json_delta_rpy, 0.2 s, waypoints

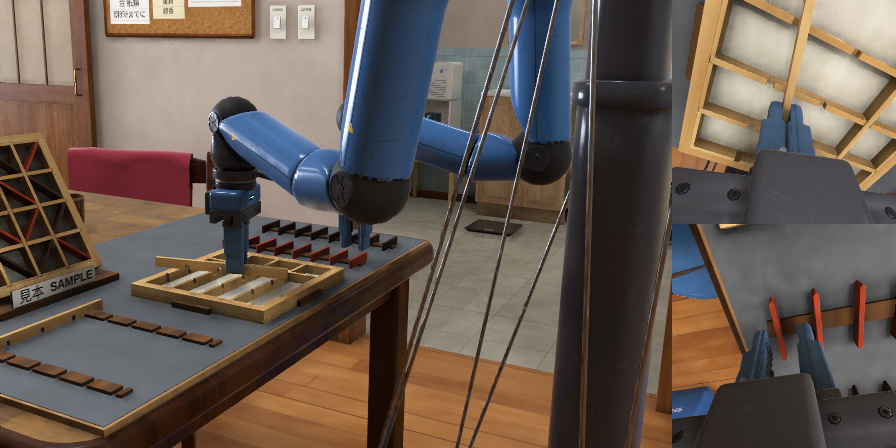R 350 -190 773, 0 0 -100, 100 0 0, 26. L 432 63 783, 0 0 -100, 24 -97 0, 5. Base. Camera -249 1004 1120, 46 -86 -23, -88 -47 1

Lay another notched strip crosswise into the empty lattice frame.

{"right": {"position": {"x": -0.1, "y": 0.1, "z": 0.1}}, "left": {"position": {"x": -9.8, "y": -26.6, "z": -5.6}, "rotation": {"roll": 0.1, "pitch": 0.1, "yaw": -8.5}, "grip": 0.00}, "base": {"forward": 0.1, "left": -0.1, "turn_left": 0.0}}
